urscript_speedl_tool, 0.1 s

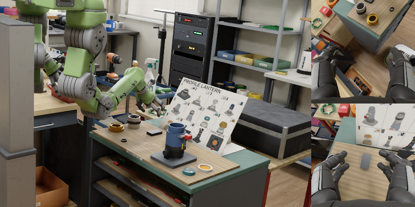R 35 602 1951, 38 75 55, 81 1 -59, 75, tips 18 -46 147, 18 46 147, -18 45 147, -18 -45 147. L -395 541 2035, 63 78 7, -16 22 -96, 126, tips 18 74 147, 18 -74 147, -18 -74 147, -18 74 147. Base. Camera 744, 2 28 96, 100 -8 0

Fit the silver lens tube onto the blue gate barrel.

speedl(in_tool([0.002, -0.020, -0.001, 0.00, 0.00, 0.00]), a=5) # right
rq_move(102) # right
set_thumb([0.000, 0.000, 0.000]) # right
set_index([0.000, 0.000, 0.000]) # right
set_middle([0.000, 0.000, 0.000]) # right
set_ring([0.000, 0.000, 0.000]) # right
speedl(in_tool([-0.019, -0.009, -0.005, 0.00, 0.00, 0.00]), a=5) # left
rq_move(0) # left
set_thumb([0.000, 0.000, 0.000]) # left
set_index([0.000, 0.000, 0.000]) # left
set_middle([0.000, 0.000, 0.000]) # left
set_ring([0.000, 0.000, 0.000]) # left
set_base([-0.031, 0.209, 0.00])
